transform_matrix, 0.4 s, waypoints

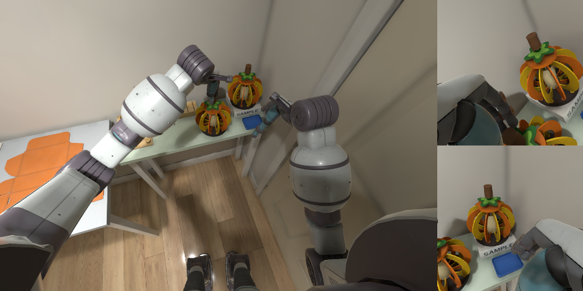R 537 -196 212, 12 46 -88, 88 -46 -12, 119, tips 21 -14 152, 30 130 154, 6 130 155. L 686 -14 206, -1 -1 -100, -98 20 1, 31, tips 22 -32 153, 33 -84 154, 9 -84 154. Base. Camera 114 -4 759, 51 -3 -86, -6 -100 0
right matrix: 0.462 0.878 0.123 0.537 0.758 -0.463 0.460 -0.196 0.461 -0.119 -0.879 0.212; gripper: 0.119; thumb: 0.021 -0.014 0.152; index: 0.030 0.130 0.154; middle: 0.006 0.130 0.155
left matrix: -0.196 -0.981 -0.014 0.686 -0.981 0.196 -0.006 -0.014 0.009 0.012 -1.000 0.206; gripper: 0.031; thumb: 0.022 -0.032 0.153; index: 0.033 -0.084 0.154; middle: 0.009 -0.084 0.154
base: 0.000 0.000 0.000

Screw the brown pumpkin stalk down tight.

right matrix: 0.462 0.878 0.123 0.537 0.757 -0.464 0.460 -0.196 0.461 -0.119 -0.879 0.211
left matrix: 0.295 -0.955 -0.006 0.686 -0.955 -0.295 0.004 -0.015 -0.006 0.004 -1.000 0.206; gripper: 0.019; thumb: 0.022 -0.039 0.153; index: 0.033 -0.078 0.154; middle: 0.009 -0.078 0.154
